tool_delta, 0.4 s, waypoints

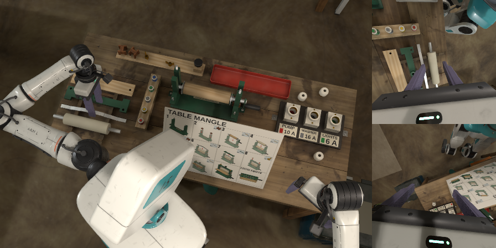R 326 1064 99, 0 100 0, -71 0 70, 128. L -373 1248 485, -7 95 -29, -24 -30 -93, 58. Base. Camera 2214, -3 95 31, 100 3 0

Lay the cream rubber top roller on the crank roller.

R500500500 L429490599502499500500 B500500500
